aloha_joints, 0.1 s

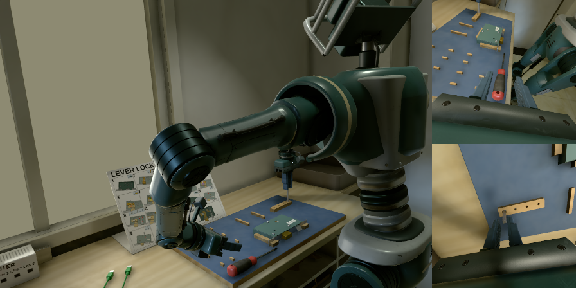R joints 50 43 -63 95 -118 90 45, 464 -230 100, 0 0 -100, 0 100 0, 16. L joints 24 89 -73 106 -24 53 -128, 258 287 118, 0 -87 -49, -100 1 0, 45. Torso joints 485. Base. Camera -350 806 550, 76 -62 -19, -64 -77 -7
[0.423, 1.551, -1.276, 1.853, -0.427, 0.917, -2.228, 0.41, 0.881, 0.759, -1.097, 1.660, -2.051, 1.573, 0.781, 0.14, 0.485, 0.000, 0.000, 0.000]

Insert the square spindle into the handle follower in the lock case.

[0.422, 1.552, -1.276, 1.853, -0.427, 0.917, -2.229, 0.41, 0.862, 0.746, -1.103, 1.628, -2.064, 1.551, 0.799, 0.14, 0.485, 0.000, 0.000, 0.000]
